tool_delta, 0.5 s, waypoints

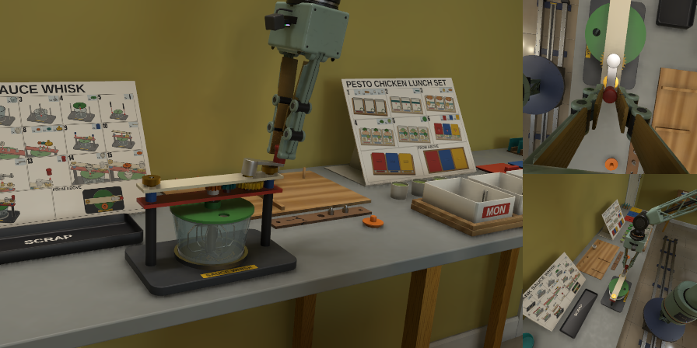R 52 233 1006, -14 99 -7, -47 0 88, 24. Base. Camera 1303, 2 28 96, 100 -6 0

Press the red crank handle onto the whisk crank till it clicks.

R507499491501489500477 B500500500
